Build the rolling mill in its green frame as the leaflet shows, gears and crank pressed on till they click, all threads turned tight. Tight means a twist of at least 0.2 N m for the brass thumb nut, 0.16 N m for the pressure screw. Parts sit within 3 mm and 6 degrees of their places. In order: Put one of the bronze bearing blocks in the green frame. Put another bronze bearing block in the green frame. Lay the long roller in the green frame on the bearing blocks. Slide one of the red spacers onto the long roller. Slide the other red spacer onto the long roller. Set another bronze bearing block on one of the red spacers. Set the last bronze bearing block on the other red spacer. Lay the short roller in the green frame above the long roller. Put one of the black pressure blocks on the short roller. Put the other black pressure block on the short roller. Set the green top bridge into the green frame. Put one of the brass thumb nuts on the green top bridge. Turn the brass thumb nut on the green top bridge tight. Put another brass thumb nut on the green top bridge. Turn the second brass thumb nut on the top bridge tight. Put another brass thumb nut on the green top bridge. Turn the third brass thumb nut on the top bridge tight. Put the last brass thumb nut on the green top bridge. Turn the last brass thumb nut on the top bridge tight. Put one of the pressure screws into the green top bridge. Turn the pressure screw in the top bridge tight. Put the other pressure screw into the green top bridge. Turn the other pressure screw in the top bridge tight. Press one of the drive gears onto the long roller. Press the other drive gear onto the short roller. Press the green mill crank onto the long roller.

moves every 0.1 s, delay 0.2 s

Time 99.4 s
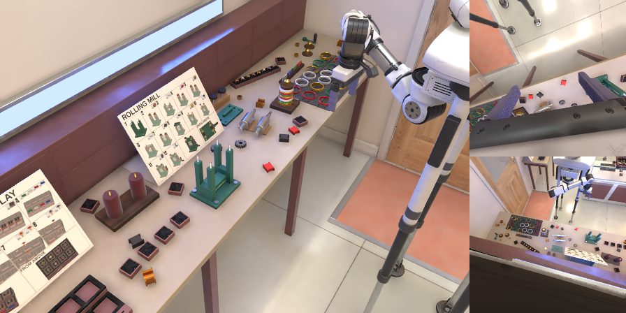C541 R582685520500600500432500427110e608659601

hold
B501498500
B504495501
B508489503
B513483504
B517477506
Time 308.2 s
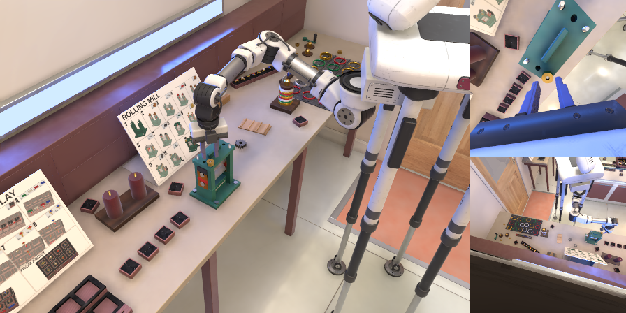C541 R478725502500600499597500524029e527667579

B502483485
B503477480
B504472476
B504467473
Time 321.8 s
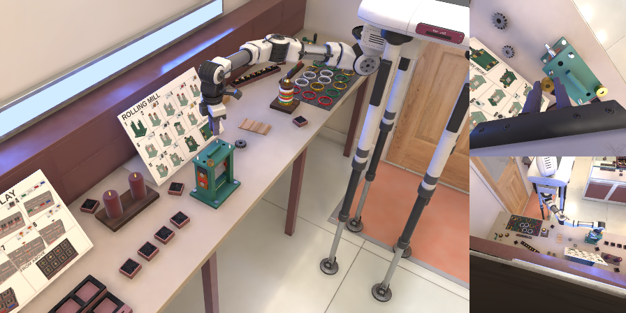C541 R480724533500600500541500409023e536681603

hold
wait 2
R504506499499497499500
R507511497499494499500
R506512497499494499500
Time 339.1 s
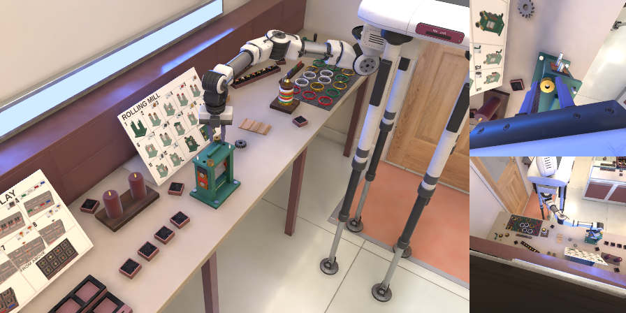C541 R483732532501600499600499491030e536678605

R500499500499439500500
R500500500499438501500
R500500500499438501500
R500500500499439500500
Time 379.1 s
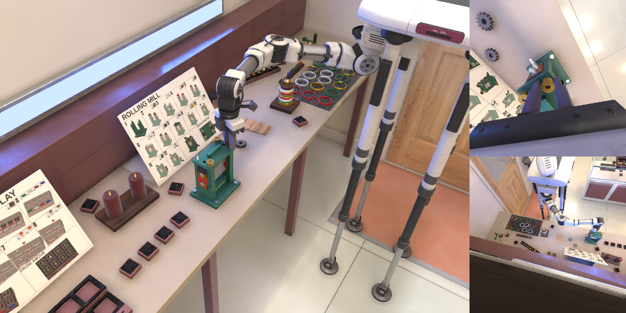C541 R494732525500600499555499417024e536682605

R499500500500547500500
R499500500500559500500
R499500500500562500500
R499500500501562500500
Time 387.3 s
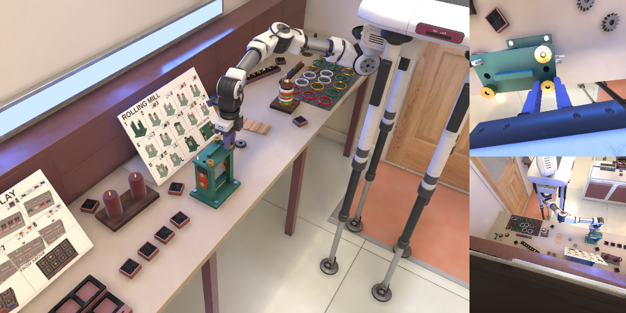C541 R494732525499600500559501581024e538671604

R500500500500558500510
R500500500500537500506
R500500500500515500500
hold
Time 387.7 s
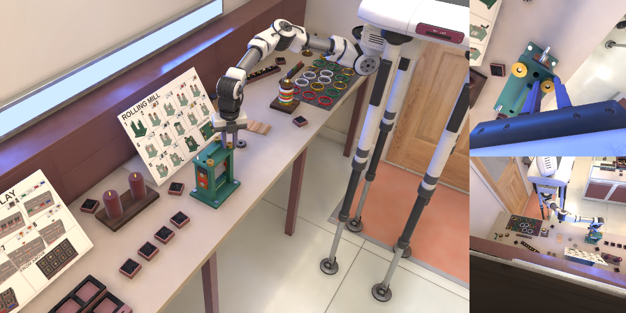C541 R494732525500600500598500519024e540667603

hold
hold
hold
hold
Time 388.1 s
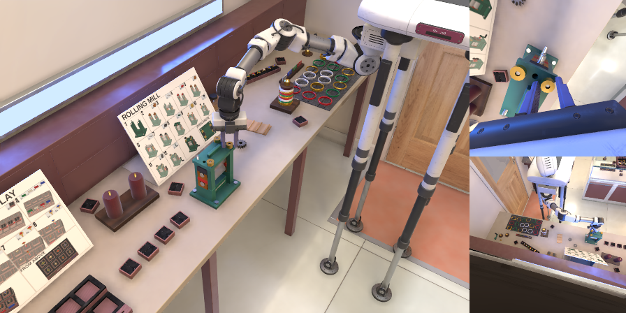C541 R494732525500600500600500506030e540667602

R500500500500476500500
R500500500500451500500
R500500500500439500500
R500500500500439500500
R500500500500439500500
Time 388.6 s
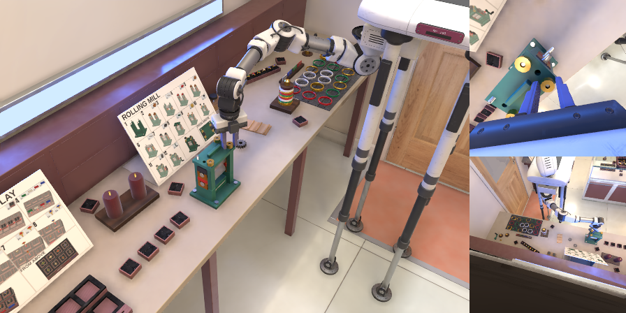C541 R494732524500600500588501548030e539668603

R499500500500439500500
R500501501500439500500
R500500500500439500500
R500500500500438500500
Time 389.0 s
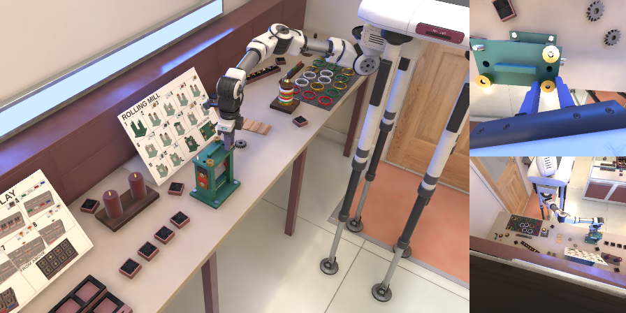C541 R494732525500600500521500598030e538672604

R500500500500438500500
R500500500500439500500
R500500500500439500500
R500500500500439500500
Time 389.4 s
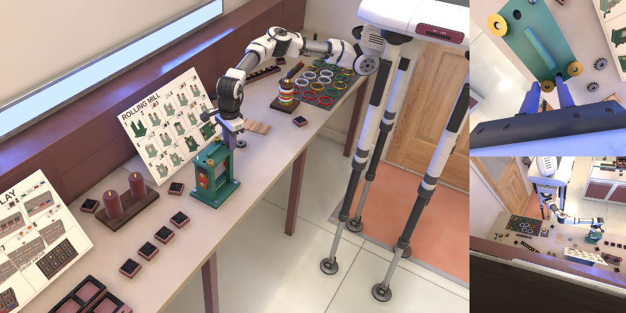C541 R494732525500600499438500578030e537675605

R500500500500438500500
R500500500500438500500
R500501500500439500500
R500501500500439500500
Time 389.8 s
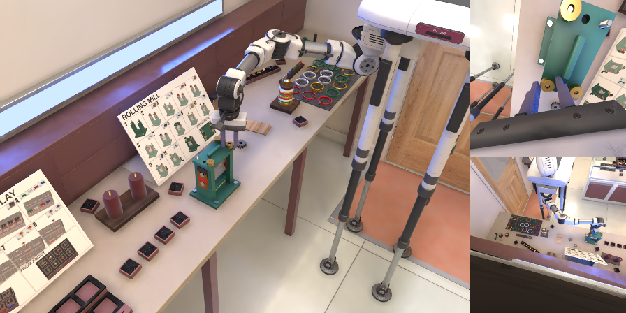C541 R494732525500600499400500503030e536678605

R500500500500439500500
R500500500500439500500
R500500500500439500500
R500500500500438500500
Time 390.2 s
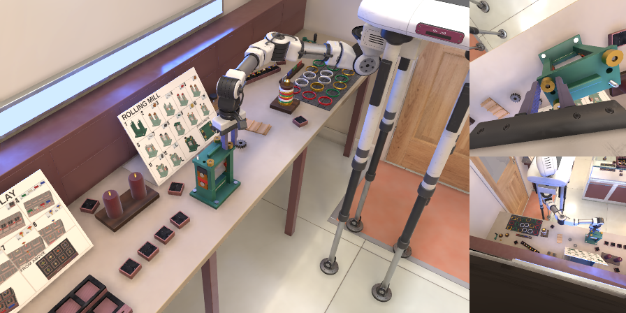C541 R494732525500600499433499425030e536680605

R500500500500438500500
R500500500500439500500
R500500500500443500487
R500500500500463500500
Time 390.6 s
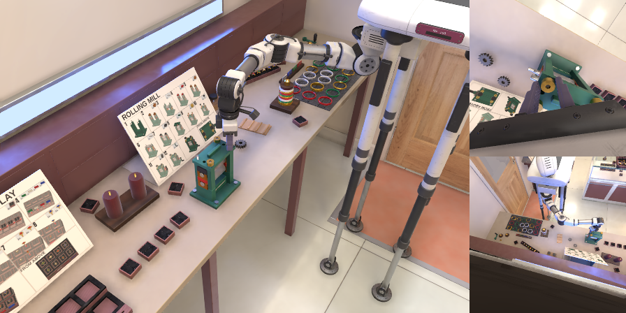C541 R494732525500600499515499401030e536682605

R500500500500485500500
hold
hold
hold
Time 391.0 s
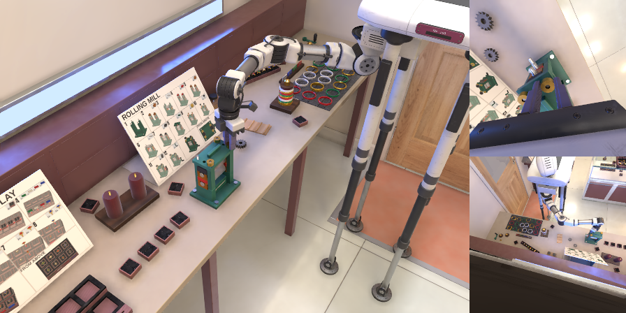C541 R494732524500600499555499417024e536683605

R499500500500504500500
R499500500500523500490
R499500500500544500500
R499500500500555500500
R499500500501558500500
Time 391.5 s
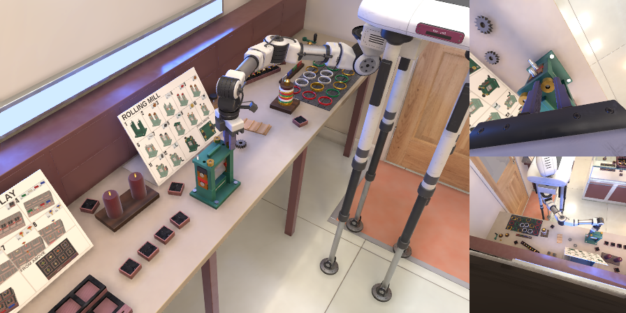C541 R494732525500600499545499411024e536682605

R499500500501559500500
R499500500500559500500
R499500500500558500500
R499500500500558500500
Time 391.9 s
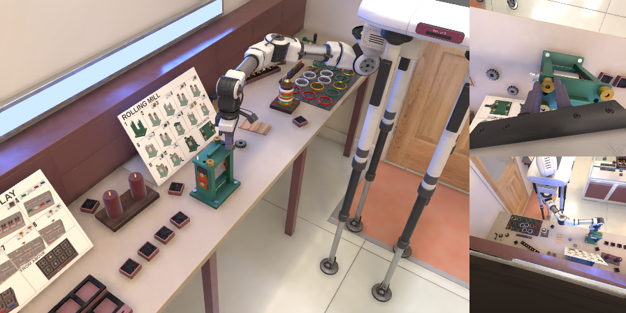C541 R494732524500600499478500403024e536681605

R500500500500559500500
R500500500500559500500
R500500500500558500500
R500500500500558500500
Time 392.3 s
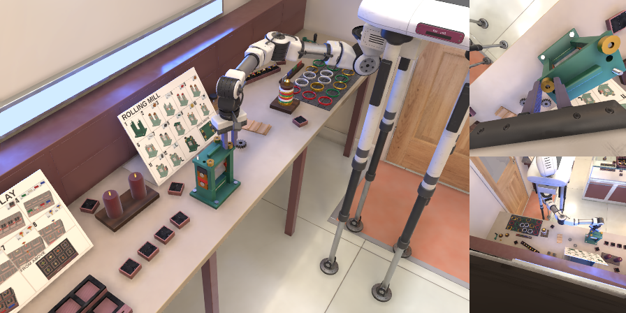C541 R494732524500600499414500450024e536679605

R500500500500558500500
R500500500500558500500
R500500500500558500500
R500500500500558500500
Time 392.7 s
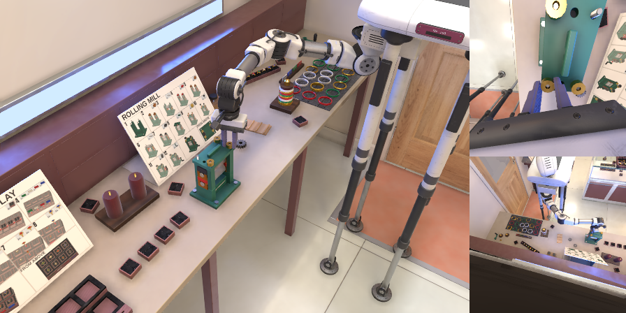C541 R494732524500600499408500540024e537677605

R500500500500557500500e503489498
R500500500500557500500
R500500500500558500500
R500500500500558500500
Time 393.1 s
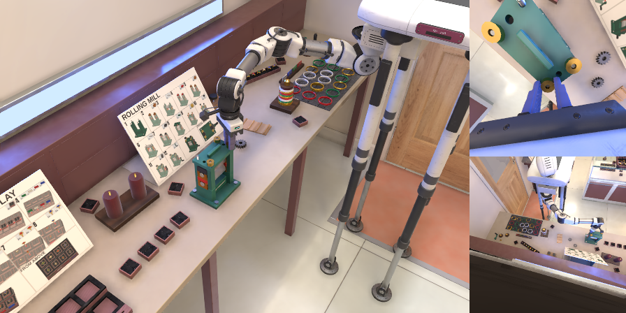C541 R494732525499600499466500594024e537674604

R500500500500558499500
R500500500500554500500
R500500500500535500500
R500500500500515500500
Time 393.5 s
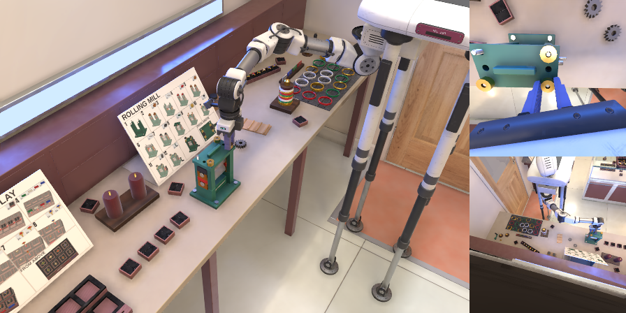C541 R494732525500600499546501589024e538671604

hold
hold
R500500500500501500510
R500500500500500500506
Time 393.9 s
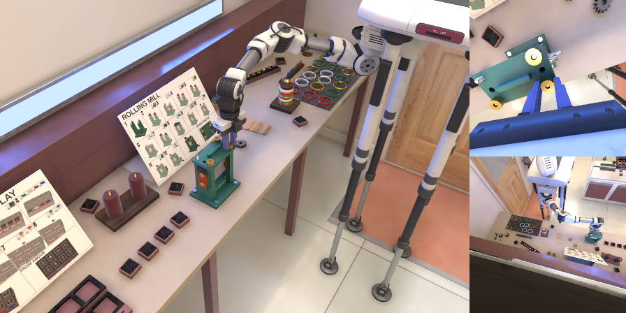C541 R494732524500600500571501570024e539670603

hold
hold
hold
hold
hold
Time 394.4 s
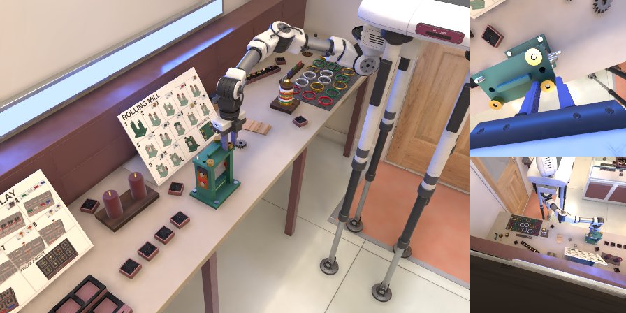C541 R494732524500600500571501570030e539670603

hold
R500491500
R499482500
R500479500
R500484500
R500491500
hold
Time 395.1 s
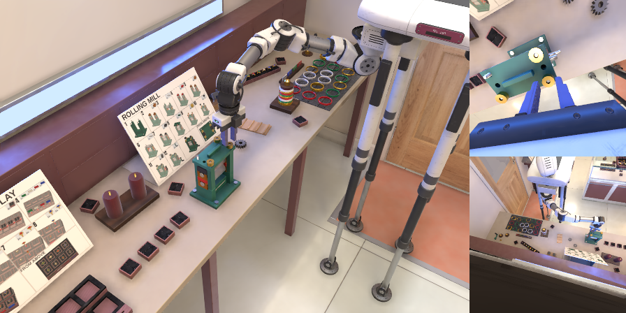C541 R493728525499600499571501570030e540667603

hold
hold
B500499500
B500494500
B500487500
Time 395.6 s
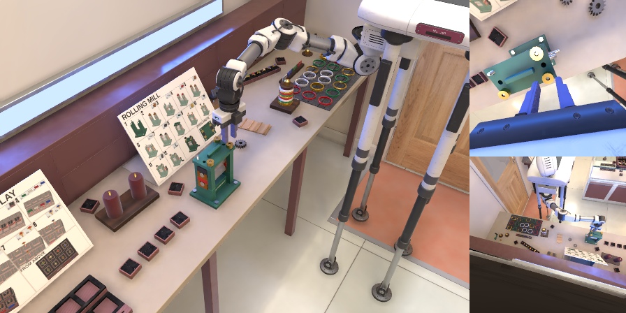C541 R494724524500600499571501570030e540666603

B500479500
B501472500
R500499501 B501467500
B501463500
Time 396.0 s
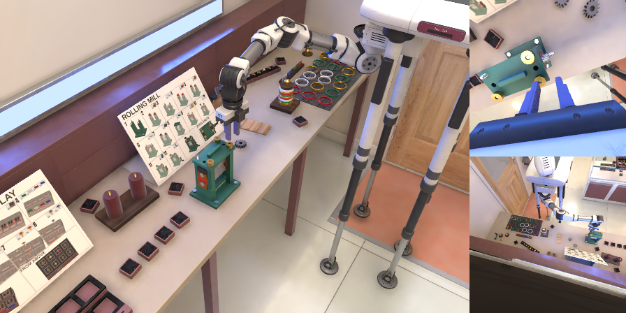C541 R497725529500600500571501570030e543666606

B500460500
B501458500
B501458500
B501459500
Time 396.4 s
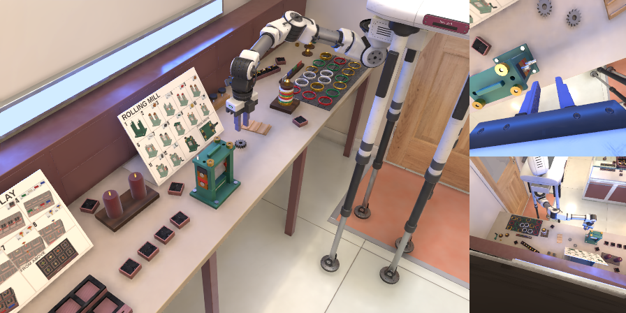C541 R505724541500600500571501570030e551666619

B500461500
B500465500
B501470500
B501476500
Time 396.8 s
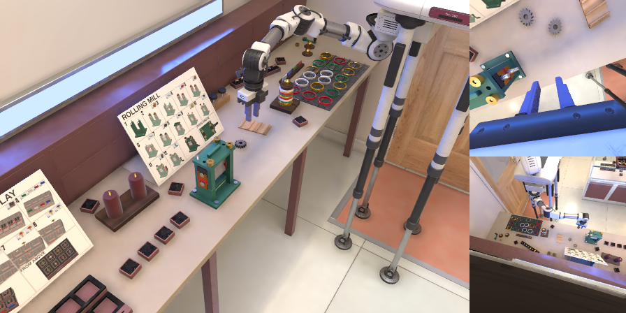C541 R515724556500600499571501570030e561666633

B501482500
B500489500
hold
hold
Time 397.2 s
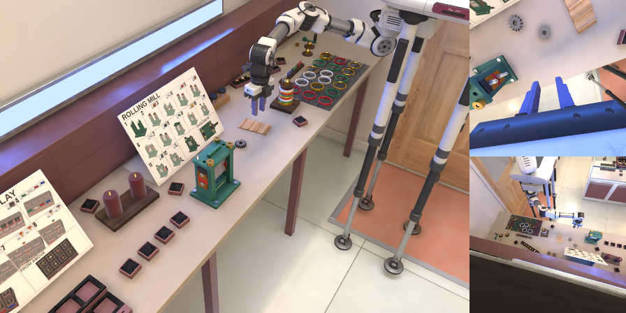C541 R521724564499600499571501570030e567666642

hold
hold
hold
R504500513500496500507
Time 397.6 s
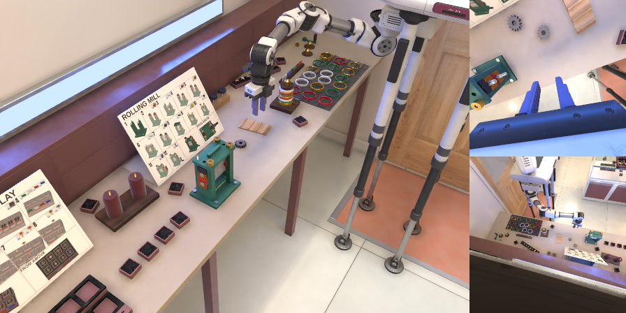C541 R521724564500600500571501570030e567666642

R508500527500491500500
R511499544500486500500e498501551
R515499554500482500500e500503561
R516500561500480499500e505505567
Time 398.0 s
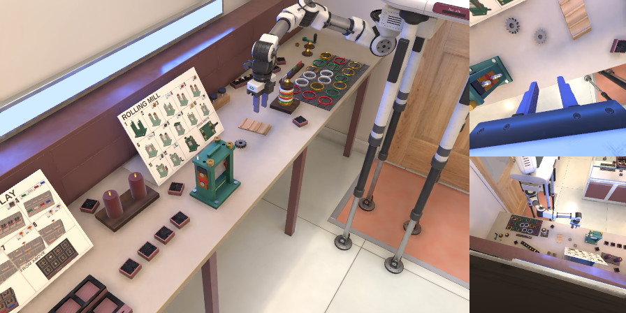C541 R523724571499600500565501576037e567665648

R518499564500479499500e509509568
R518499565500479499500e514511567
R518499565500479500500e520507564
R518500565500479500500
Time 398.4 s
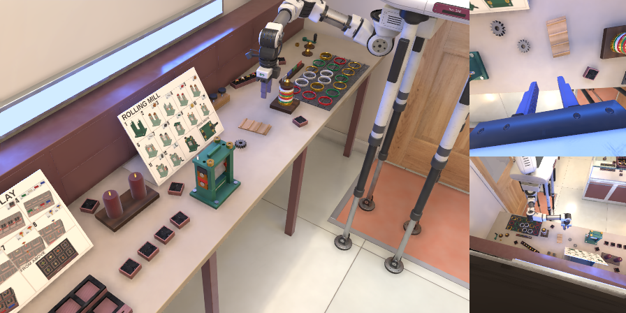C541 R530724596499600499541501591037e569667675

R519500565500478499500
R518500566501478499500
R518500566501479499500
R518500565500479499500
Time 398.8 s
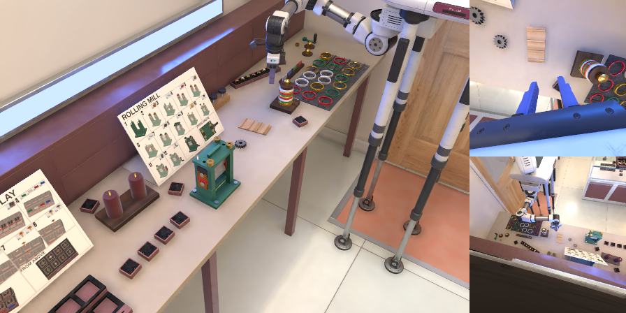C541 R538724623499600499512501599037e580669700

R518500565500478499500e546506545
R518500566501478500500
R519500565501479500500
R519500565500479499500
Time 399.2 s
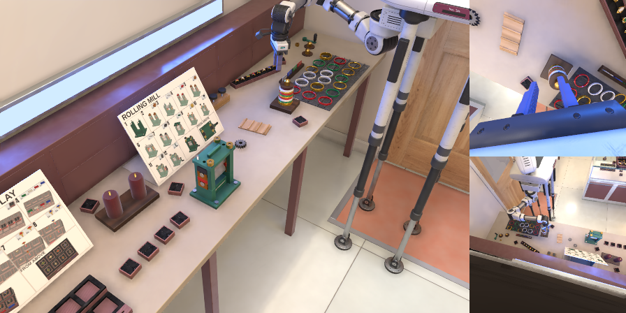C541 R546724650500600499481501598037e598672721

R518500565500479499500
R518500565501479500500
R519500565501479500500e552508519
R519500564501479499500e552500514
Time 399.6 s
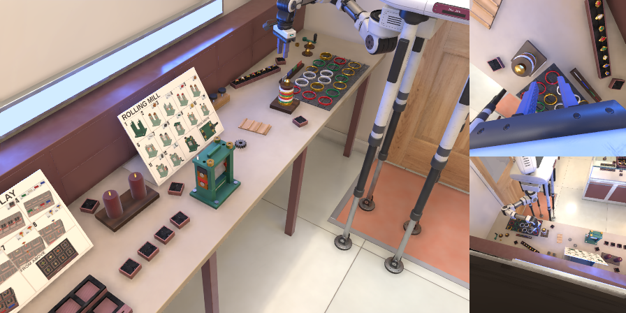C541 R554724676500600499453501588037e619678735

R519500565501479499500e549502510
R518501565500478500500e546504507
R518502565500478500500e543506505
R519505564500478500500e540503502
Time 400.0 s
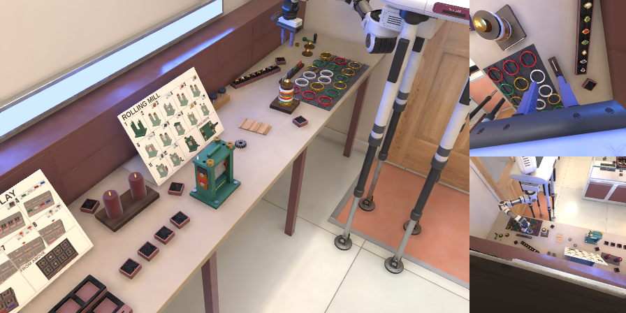C541 R562724703500600500429500570037e641680741

R519510563501478500500e535498499
R518514563501478500500e530502499
R517519561501478500500
R517525559500478500500
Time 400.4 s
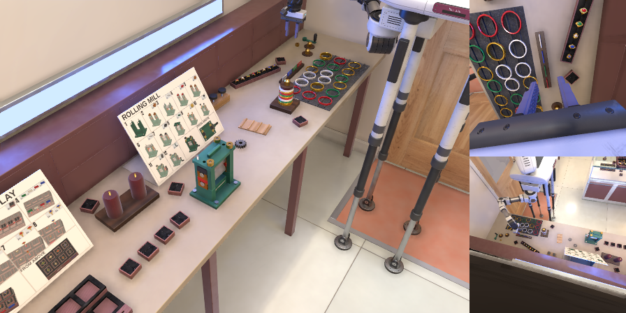C541 R570727729500600500411500545037e658682742

R517529558500478500500
R516532557501478500500
R515533556501478500500
R515533556501479500500
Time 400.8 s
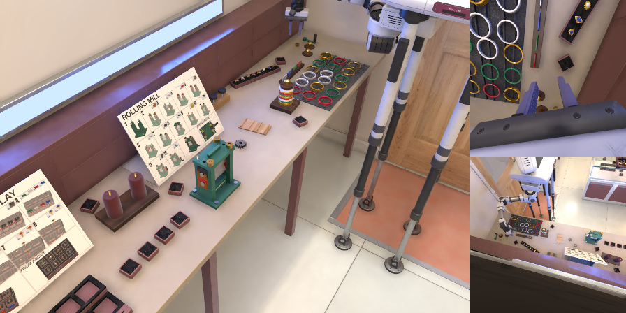C541 R578737754500600499401500515037e666688741

R516533556500479500500
R516533556500478500500
R515533555501478500500
R513531552501480500500
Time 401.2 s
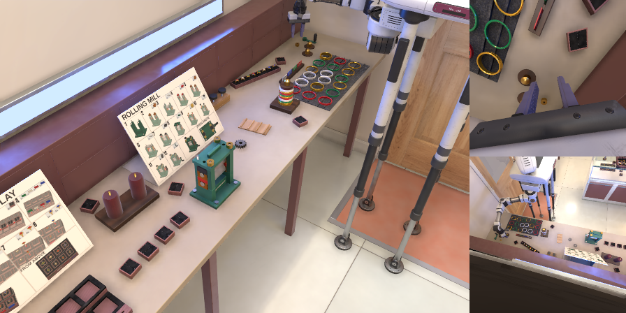C541 R585751777500600499401500485037e668695742

R512528547501482500500
R509522536501486500500
R506515525501490500500
R502507513
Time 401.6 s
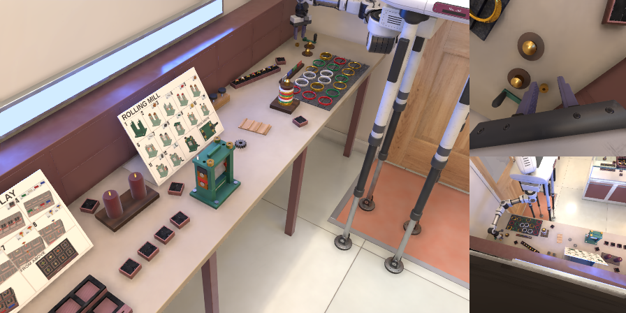C541 R591763797500600499409500459037e663701742

R500503504
hold
R499500499500499500500
hold
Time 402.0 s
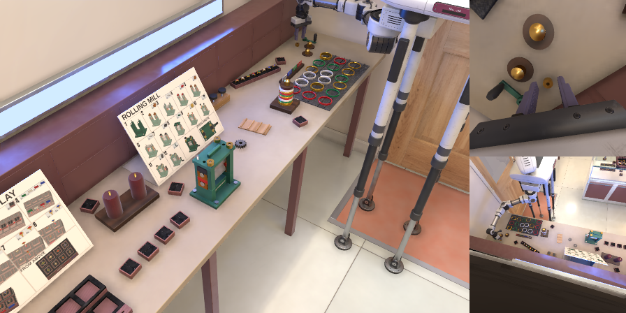C541 R592766802500600500412500453037e660702742

hold
hold
R498508507500498501500
R497516513500495501500
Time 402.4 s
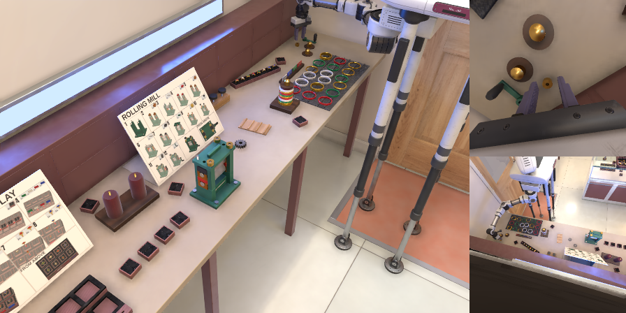C541 R592766802500600500412500453037e660702742

R496521514500495500500
R497520511500496500500
R498519507
R499517503501499500500
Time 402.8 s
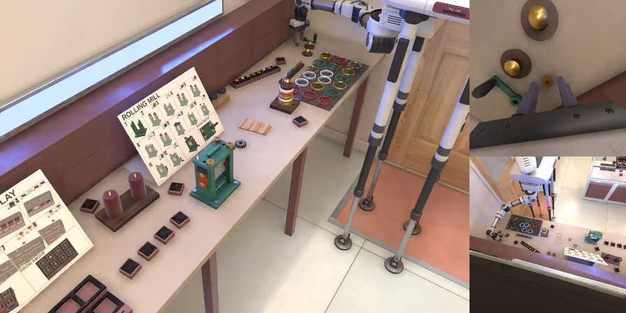C541 R591771806500600500414500448037e655705743

R500511500
hold
R500500500
hold
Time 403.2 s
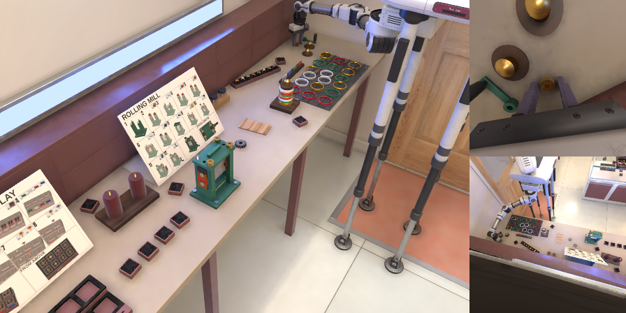C541 R591778808500600500416500446037e652708742

R500500500500500500463
R500500500
hold
hold
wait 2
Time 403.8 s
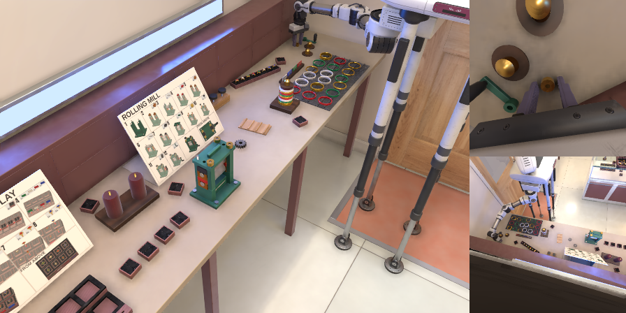C541 R591777808500600500415500447028e652708742

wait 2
R500486500
R499472499
R496460495500499500500
R491458487500498500500
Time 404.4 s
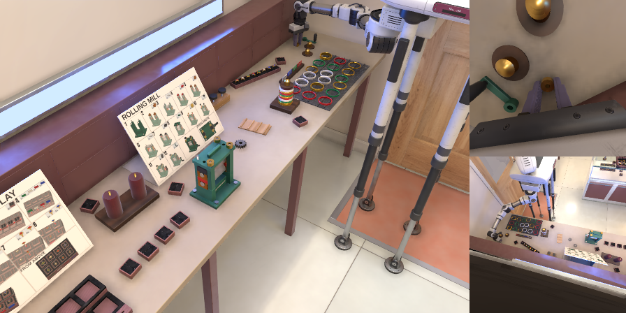C541 R590776808500600500416500447024e653707742

R482457474500497500500e507483501
R473458462499496500500
R469458456499495500500
R468457455499495500500
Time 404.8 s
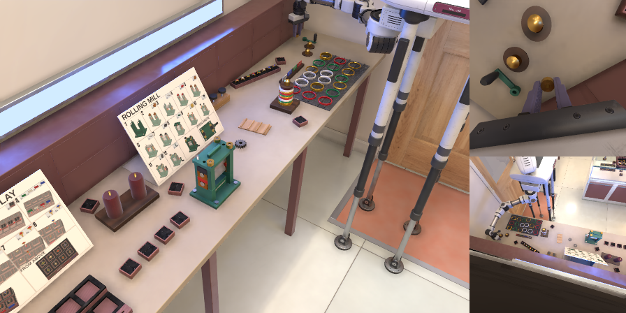C541 R587759802500600501417500445024e656699743

R469458455500494500500
R468458454500494500500
R466460453499495500500
R465464452499495500500
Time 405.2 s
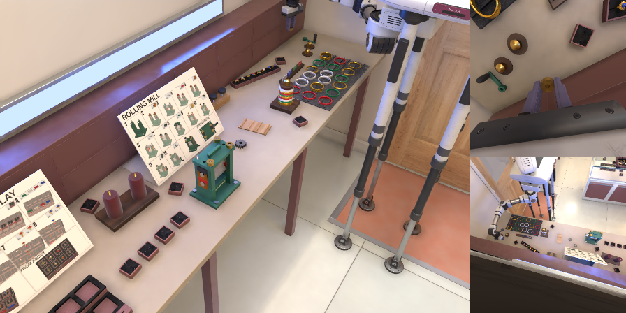C541 R574742784500600501421500438024e654691743

R464471449499494500500
R463477446500494500500
R462485445500495500500
R460491444500495500500
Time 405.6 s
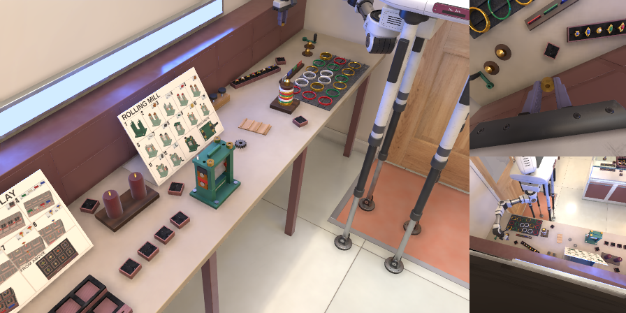C541 R559727764500600500426500432024e646683742

R460496444499494500500
R460498443499494500500
R461500443500495501500
R460500443500495501500
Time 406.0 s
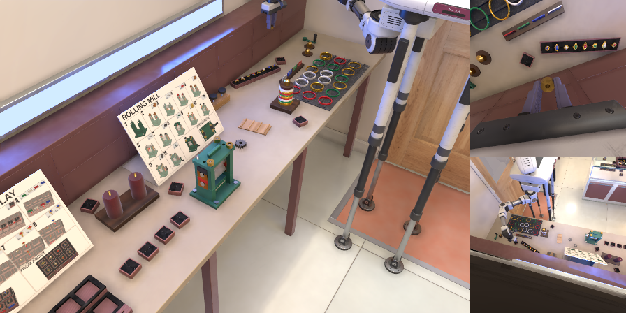C541 R545723744500600500431500428024e632680739

R460500444500495500500
R460499444500495500500
R461500443500494500500
R461500443500494501500
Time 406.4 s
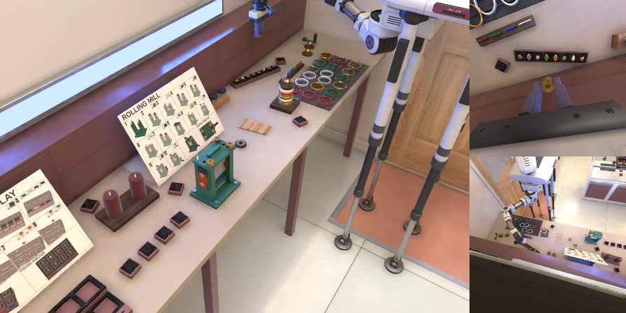C541 R526723718500600500437500422024e614679733

R460500443500495501500
R460500443500495500500
R460500443500495500500
R461500444500494501500
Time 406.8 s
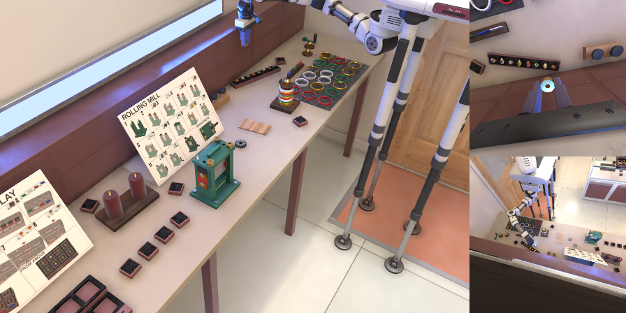C541 R512723698500600500443500418024e595679721

R463500447500495501500
R467500452500495500500
R474500463
R482500474500498501500
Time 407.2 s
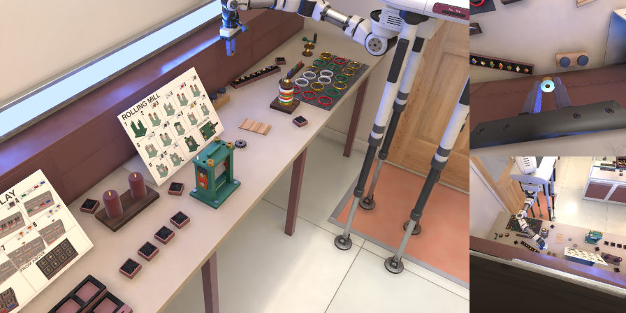C541 R495722675500600500450500414024e578679701

R490500488
R497500496500499501500
R500500500
hold
